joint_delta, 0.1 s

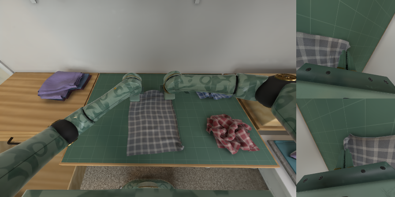R joints 85 26 -100 92 67 -76 9, 591 -100 837, 51 3 -86, -86 -4 -51, 2. L joints 52 13 -54 91 51 -108 0, 579 70 836, 51 2 -86, 86 4 51, 2. Torso joints 296. Base. Head 0 52. Camera 158 0 1324, 62 0 -78, 0 -100 0

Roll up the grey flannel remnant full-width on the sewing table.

R476520487564371480594502 L471530462561399550524501 B500500500 E500500
